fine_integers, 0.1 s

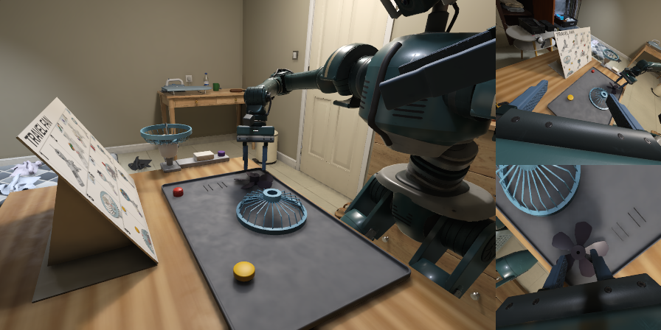R 338 -247 58, 11 27 -96, 92 -39 -1, 44. L 412 286 348, 51 -74 -44, -79 -60 9, 110. Base. Camera 632 473 362, -33 -87 -36, -94 35 2
33773,-24748,5848,-24578,-16296,-3612,4395,41184,28562,34780,20745,-9602,12326,11000,0,0,0

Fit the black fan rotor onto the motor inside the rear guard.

34007,-24295,4248,-24580,-16301,-3629,4395,41201,28542,34777,20743,-9601,12327,11000,-9,-2,0
